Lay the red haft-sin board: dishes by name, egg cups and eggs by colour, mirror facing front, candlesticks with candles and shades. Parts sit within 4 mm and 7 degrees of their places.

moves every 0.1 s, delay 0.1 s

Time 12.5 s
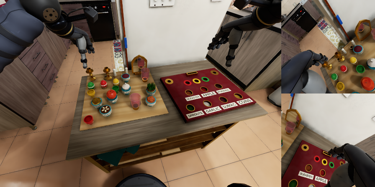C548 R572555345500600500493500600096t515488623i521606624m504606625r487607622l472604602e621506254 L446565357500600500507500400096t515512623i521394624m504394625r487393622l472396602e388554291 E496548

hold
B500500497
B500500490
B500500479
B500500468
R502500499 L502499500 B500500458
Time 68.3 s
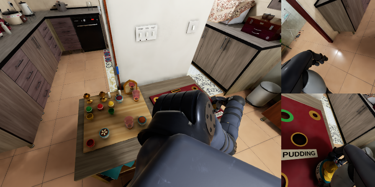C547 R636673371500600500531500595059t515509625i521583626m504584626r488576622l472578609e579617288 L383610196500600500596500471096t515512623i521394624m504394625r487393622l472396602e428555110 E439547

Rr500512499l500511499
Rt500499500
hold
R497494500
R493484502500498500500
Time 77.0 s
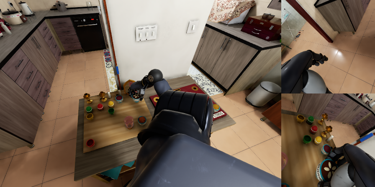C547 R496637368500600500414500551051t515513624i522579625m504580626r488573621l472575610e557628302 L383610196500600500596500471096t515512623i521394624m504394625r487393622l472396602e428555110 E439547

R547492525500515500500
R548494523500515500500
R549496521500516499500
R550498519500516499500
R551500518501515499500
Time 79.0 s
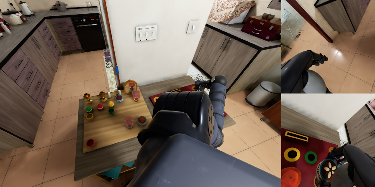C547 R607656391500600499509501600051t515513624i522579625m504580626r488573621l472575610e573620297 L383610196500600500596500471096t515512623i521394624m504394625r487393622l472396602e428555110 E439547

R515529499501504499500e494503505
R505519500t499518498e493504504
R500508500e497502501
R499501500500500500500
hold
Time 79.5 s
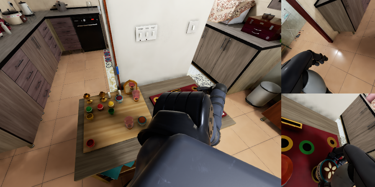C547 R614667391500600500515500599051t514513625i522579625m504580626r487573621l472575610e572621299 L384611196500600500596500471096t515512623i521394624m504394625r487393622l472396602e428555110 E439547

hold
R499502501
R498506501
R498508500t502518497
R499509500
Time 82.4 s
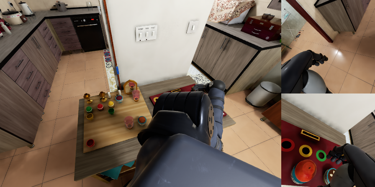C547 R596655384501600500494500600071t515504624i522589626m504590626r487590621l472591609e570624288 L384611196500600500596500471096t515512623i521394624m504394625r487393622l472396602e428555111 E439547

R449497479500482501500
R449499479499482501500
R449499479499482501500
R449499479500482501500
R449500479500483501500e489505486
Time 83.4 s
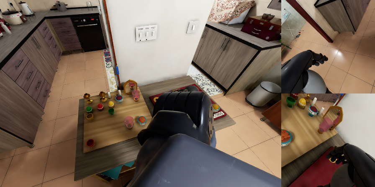C547 R540652360501600500433500575071t515504624i522589626m504590626r487590621l472591609e560629270 L383611196500600500596500471096t515512623i521394624m504394625r487393622l472396602e428555111 E439547

R450502479499483501500
R451505480499483500500e498501500
R452511481500484501500e512495503
R457517482500485501500e523490507
R471521487500489501500e522490508
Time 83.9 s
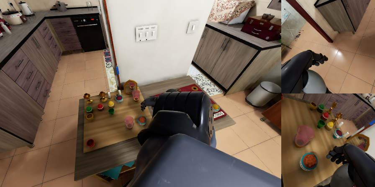C547 R512655349501600500413500549071t515504624i522589626m504590626r487590621l472591609e560629269 L384611196500600500596500471096t515512623i521394624m504394625r487393622l472396602e429555111 E439547

R485520493500495501500e515492505
R495513498e508495502
R499504500
R500501500500500500500
hold
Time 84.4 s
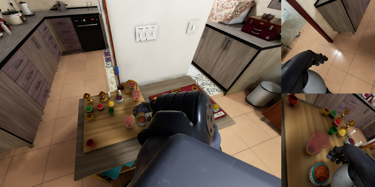C547 R503662345500600500408500540071t515504624i522589626m504590626r487590621l472591609e567626271 L383610196500600500596500471096t515512623i521394624m504394625r487393622l472396602e428555110 E439547

R501502500
R500511501e506496501
R500522500e511493504
R500525500e512492505
R500522500e511493506
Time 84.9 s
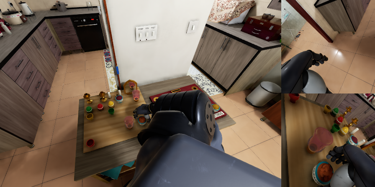C547 R503669345500600500408500540071t515504624i522589626m504590626r487590621l472591609e569624272 L384610196500600500596500471096t515512623i521394624m504394625r487393622l472396602e429555111 E439547

R500513500e507496504
hold
hold
hold
Rt500508500i499492500m500492500r500491500l500491501
Rt500512500i499489500m500488500r500488500l500487501
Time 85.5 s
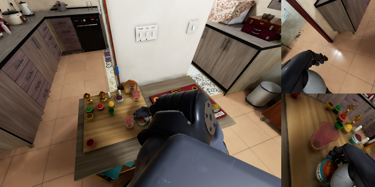C547 R503673345500600500408500540070t515504624i521589626m504589626r487589621l472591609e572622273 L384610196500600500596500471096t515512623i521394624m504394625r487393622l472396602e428555111 E439547

Rt500511500i500489500m500488500r500488500
Rt500504500i500495500m500494500r500495500l500497499
Ri500499500m500499499r500497500l500498500
Rt500510499i500497499m500498499
Rt500517498i500494499m500497499
Rt501517498i500492499m501495499
R501494501t501518498i500489499m501492499r500497500l500498500e505496504
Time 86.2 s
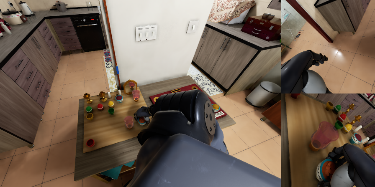C547 R503673345500600500408500540052t515513624i521580625m504581626r487576622l472577610e572622273 L383610196500600500596500471096t515512623i521394624m504394625r487393622l472396602e428555111 E439547

R501483501e514490510
R505474510500503500500i499489499e515489515
R513471524500507500500m500492498
R520475535500511500500
R527483540500515500500
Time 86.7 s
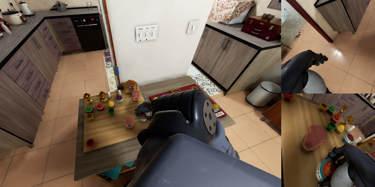C547 R506664350500600500411500545051t516514625i521579625m504580626r487573622l472575610e577619279 L383610196500600500596500471096t515512623i521394624m504394625r487393622l472396602e428555111 E439547

R534489540500517500500
R540494536500518500500
R545497529500518500500
R549499522500518500500
R551501514501518499500
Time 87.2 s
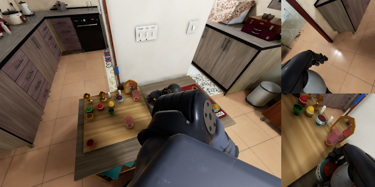C547 R526658370500600499429500571051t516514625i521579625m504580626r487573622l472575610e579617284 L384610196500600500596500471096t515512623i521394624m504394625r487393622l472396602e428555110 E439547

R553503507501518499500e501500481
R553507500500517500500
R551510494500516500500
R542514492500513499500
R527517493500508499500
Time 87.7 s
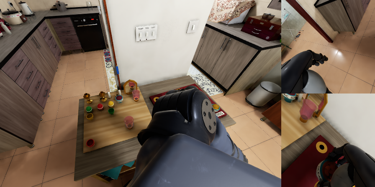C547 R554661373499600500456500590051t516514625i521579625m504580626r487573622l472575610e580616274 L383610196500600500596500471096t515512623i521394624m504394625r487393622l472396602e428555110 E439547

R513514496
R504507499
hold
hold
R499499500500501500500
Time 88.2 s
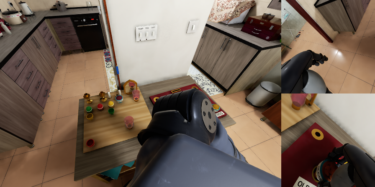C547 R562667371500600500463500593051t516514625i521579625m504580626r487573622l472575610e579616270 L384610196500600500596500471096t515512623i521394624m504394625r487393622l472396602e429555110 E439547

hold
R500499500
R500501500
R499505500
R499508500
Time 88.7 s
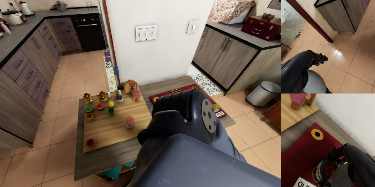C547 R562667371500600500464500593051t516514625i521579625m504580626r487573622l472575610e579616271 L383610196500600500596500471096t515512623i521394624m504394625r487393622l472396602e428555110 E439547

R499508500
R500508500
R500509500
R500506500
R500502500
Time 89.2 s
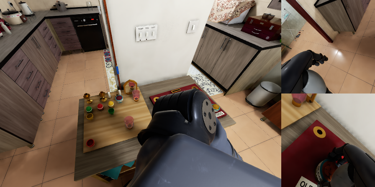C547 R562672371500600500464500593051t516514625i521579625m504580626r487573622l472575610e578618271 L383610196500600500596500471096t515512623i521394624m504394625r487393622l472396602e428555110 E439547

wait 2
Rt500509499i500495499m500496499
Rt500501500i500499500m500499500
Rt500498500i500502500m500501500r500502500l500502500
Rt500497500i500503500m500503500r500503500l500503500
Rt500497500i500504500m500504500r500505500l500505500
Rt500493500i500507500m500508500r500512500l500511500
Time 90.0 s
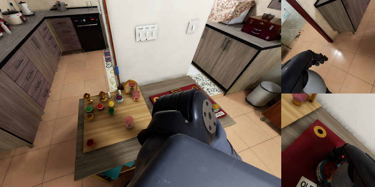C547 R562672371500600500464500593056t516511625i521582625m504582626r487575622l472578610e577618271 L383610196500600500596500471096t515512623i521394624m504394625r487393622l472396602e428555110 E439547

R500501500t500493500i500507500r500514500l500512499
hold
Rt500498500l501504499
Rr500501500
R499493500500499500500
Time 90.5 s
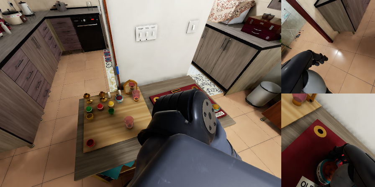C547 R562673371500600500463500593071t515504625i521589625m504589626r487590622l472591609e577618271 L383610196500600500596500471096t515512623i521394624m504394625r487393622l472396602e428555110 E439547

R496482501
R487472503500496500500t500501500
R474466505500492500500
R463466508500489500500
R456472510500487500500e501500526
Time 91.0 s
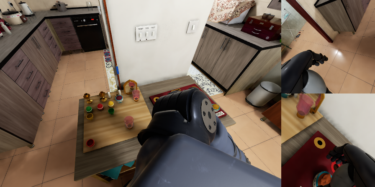C547 R553660373500600500455500589070t515504625i521589625m504590626r487590622l473591608e580615274 L383610196500600500596500471096t515512623i521394624m504394625r487393622l472396602e428555111 E439547

R452479511500486500500
R450485511500486500500
R448489511500485501500
R448491511500485501500
R448494511500485500500
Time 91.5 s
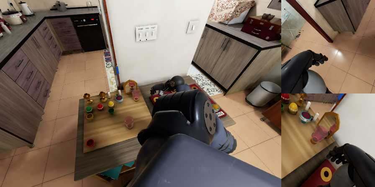C547 R526650379500600500433500574070t515504625i521589625m504590626r487590622l473591608e579616291 L383611196500600500596500471096t515512623i521394624m504394625r487393622l472396602e428555111 E439547

R448497512500485500500
R447498512500485501500
R447500511500484501500
R448502511500484500500
R448503511500485500500
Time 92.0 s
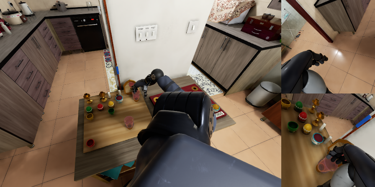C547 R497649385500600500414501551070t515504625i521589625m504590626r487590622l473591608e571615314 L383610196500600500596500471096t515512623i521394624m504394625r487393622l472396602e428555110 E439547

R448506511500485501500
R448510511500485501500e462501530
R449514511500486501500
R451518510501486501500
R461520508501488501500
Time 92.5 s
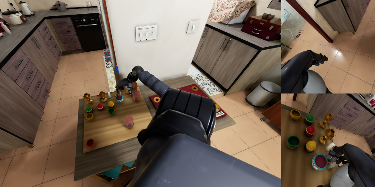C547 R468655391501600499403501524070t515504625i521589625m504590626r487590622l473591608e551614333 L384610196500600500596500471096t515512623i521394624m504394625r487393622l472396602e429555110 E439547

R475521504500493501500
R487516501500497501500
R495507500
hold
hold
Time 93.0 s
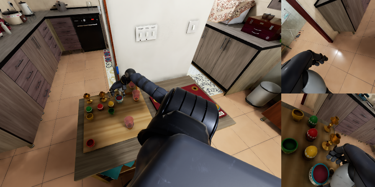C547 R458662393500600500401500515070t515504625i521589625m504590626r487590622l473591608e539615337 L383610196500600500596500471096t515512623i521394624m504394625r487393622l472396602e428555110 E439547

hold
R501513499
R501524499
R500526499
R500522500
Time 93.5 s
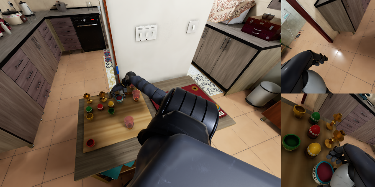C547 R459669393500600500401500515070t515504625i521589625m504590626r487590622l473591608e538616336 L383610196500600500596500471096t515512623i521394624m504394625r487393622l472396602e428555111 E439547

R500513500
hold
hold
R500500500
Rt500503500i500496500m500496500r500496500l500496501
Rt500510500i500488500m500488500r500488500l500488501
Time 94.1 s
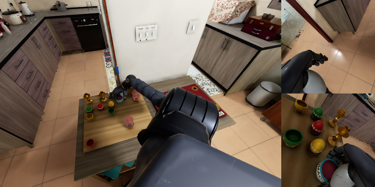C547 R459674393500600500401500515070t515504625i521589625m504589626r487590622l473591609e536618335 L383610196500600500596500471096t515512623i521394624m504394625r487393622l472396602e428555111 E439547

Rt499510500i500488500r500488500l500488500
Rt499510500i500495500m500495500r500495500l500497499
Rt500500499r500496500l500498500
Rt501507499i499497499m501498499
Rt501513498i499492499m501495498
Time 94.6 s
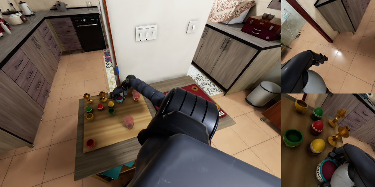C547 R459674393500600500401500515054t515511624i521580625m503581626r487578622l473580609e536618334 L383610196500600500596500471096t515512623i521394624m504394625r487393622l472396602e428555110 E439547

Rt501516498
R500497500t501518498i500489499m500492499r500498500l500498500
R500488500t501517498r500496500l500496500
R501476500
R502462500
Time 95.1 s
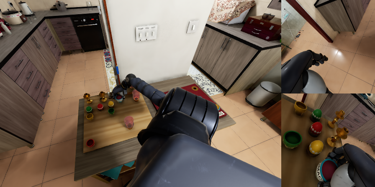C547 R459670393500600500401500515051t516513624i521579625m504580626r487574622l473576610e537617335 L384610196500600500596500471096t515512623i521394624m504394625r487393622l472396602e429555110 E439547

R505452501500501500500
R517453501500503500500
R531459501500506500500
R542469501499508500500e534492492
R548477501499510500500
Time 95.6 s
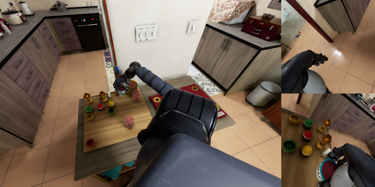C547 R469647393500600501402500521051t516513624i521579625m504580626r487572622l473575610e548611338 L384610196500600500596500471096t515512623i521394624m504394625r487393622l472396602e429555110 E439547

R551484500500511500500
R552489499500511500500
R553493497499511499500
R553496496499511499500
R554497496500511500500
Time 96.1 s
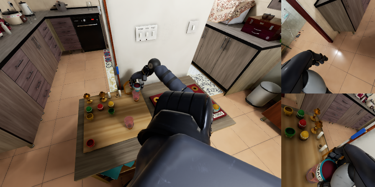C547 R497640393500600500409500541051t516513624i521578625m504580626r487572622l473574610e566610326 L383611196500600500596500471096t515512623i521394624m504394625r487393622l472396602e428555110 E439547

R554498495500511500500
R554499494500511499500
R554500492500511499500
R553501491499511499500
R552501490499511500500
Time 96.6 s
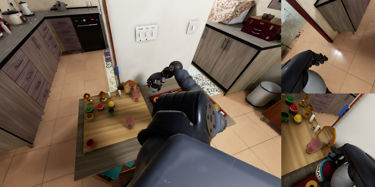C547 R527639389500600500420499560051t516513624i521578625m504580626r487572622l473574610e578612309 L383611196500600500596500471096t515512623i521394624m504394625r487393622l472396602e428555110 E439547

R552502489500512500500
R552503488500512499500
R552503486500511499500
R552504485500511500500
R551505485500511500500
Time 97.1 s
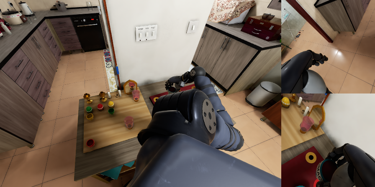C547 R556641382500600500435500576051t516513624i521578625m504580626r487572622l473574610e584611292 L383611196500600500596500471096t515512623i521394624m504394625r487393622l472396602e428555110 E439547

R550505484500511499500e502500476
R550506482500511499500
R549508481500511500500
R548510481499511500500
R547513480499511500500
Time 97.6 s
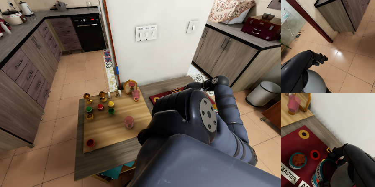C547 R584644373499600500453499588051t516513624i521578625m504580626r487572622l473574610e585611278 L383610196500600500596500471096t515512623i521394624m504394625r487393622l472396602e428555110 E439547

R546518480500510499500
R543523480500509499500
R536530482500508500500
R529535486500507500500
R517533492500504499500
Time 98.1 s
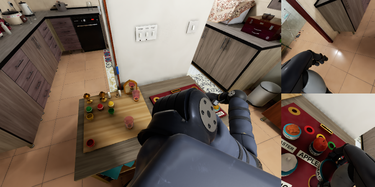C547 R607658362499600500469500595051t516513624i521578625m504580626r487572622l473574610e584611270 L383610196500600500596500471096t515512623i521394624m504394625r487393622l472396602e428555111 E439547

R506526497
R500514499
hold
hold
hold
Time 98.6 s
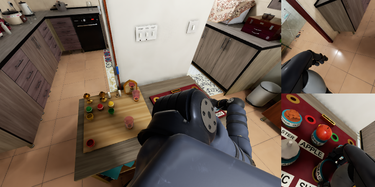C547 R610667361500600500471500596051t516513624i521578625m504580626r487572622l473574610e582614270 L383610196500600500596500471096t515512623i521394624m504394625r487393622l472396602e428555110 E439547

R500503500500501500500
R500507501
R499509501
R499508501
R500508500
